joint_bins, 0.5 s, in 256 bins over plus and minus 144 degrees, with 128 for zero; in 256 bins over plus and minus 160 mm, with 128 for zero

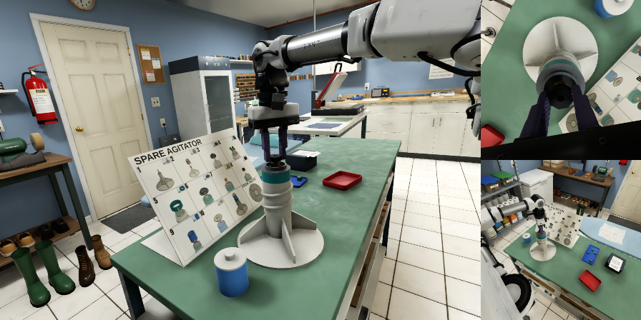R joints -101 113 83 104 67 90 -162, 572 339 240, 0 0 -100, 37 93 0, 29. Torso joints 682. Base. Camera 155 719 403, 80 -53 -29, -57 -81 -9

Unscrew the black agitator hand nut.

128 128 128 128 128 128 127 102 128 128 128 128
